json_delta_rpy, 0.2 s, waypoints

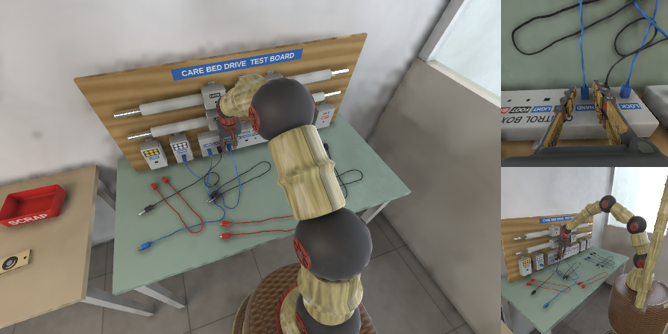R 734 30 904, 24 -1 -97, 0 100 0, 36. Base. Head -19 52. Camera 45 166 1643, 58 -20 -79, -32 -95 0

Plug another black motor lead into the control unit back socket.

{"arm": {"position": {"x": -9.7, "y": 0.2, "z": 17.8}, "rotation": {"roll": 0.0, "pitch": -0.2, "yaw": -0.1}}, "base": {"forward": 0.3, "left": 0.0, "turn_left": 0.0}, "head": {"pan": -0.9, "tilt": 0.0}}
